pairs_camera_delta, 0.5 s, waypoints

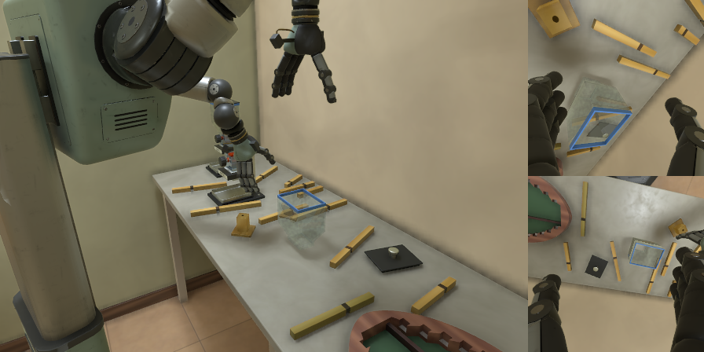R 95 -193 840, 4 93 37, -69 -25 68, 126, tips 0 -75 145, 23 74 147, 0 74 147, -23 74 147. L -8 -7 1205, 45 74 51, 50 -68 54, 118, tips 0 68 145, 23 -67 147, 0 -68 147, -23 -67 147. Base. Camera 1441, -4 -93 -38

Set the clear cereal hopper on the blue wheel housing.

R: position x=+1 y=+1 z=-1 rotation rx=+0.1 ry=+0.0 rz=+0.0 | L: position x=+119 y=+28 z=-78 rotation rx=-4.4 ry=+13.0 rz=+32.7 grip=+1 thumb thumb_x=+0 thumb_y=+0 thumb_z=+0 index index_x=+0 index_y=+0 index_z=+0 middle middle_x=+0 middle_y=+0 middle_z=+0 ring ring_x=+0 ring_y=+0 ring_z=+0 | base forward=+0 left=+0 turn_left=+0.0
